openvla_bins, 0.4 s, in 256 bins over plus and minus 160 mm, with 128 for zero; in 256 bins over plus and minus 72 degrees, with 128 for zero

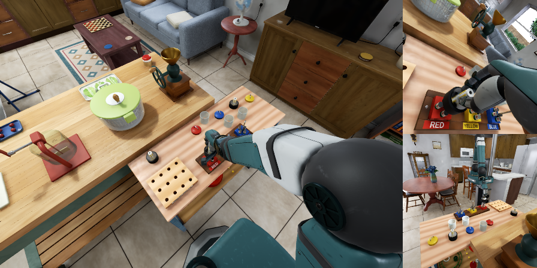R 41 57 742, -2 50 87, -29 -83 47, 8, tips 16 33 124, 24 57 125, 6 56 125. Base. Head 50 57. Camera 805, 0 -54 -84

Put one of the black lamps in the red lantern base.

128 145 154 128 128 128 0 128 128 128 128 128 128 128 128 128 128 128 128 128 128
